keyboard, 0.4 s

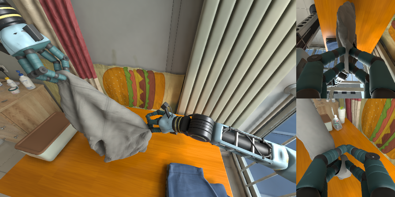R 10 398 324, -70 47 53, 61 0 80, 0, tips 19 -3 131, 19 6 132, -19 4 131, -19 -12 132. L -263 163 293, 37 93 -5, 14 0 99, 0, tips 18 10 129, 19 -7 128, -19 -8 129, -19 8 129. Base. Head 8 40. Camera 749, 0 64 77, 100 0 0

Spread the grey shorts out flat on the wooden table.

L> x1
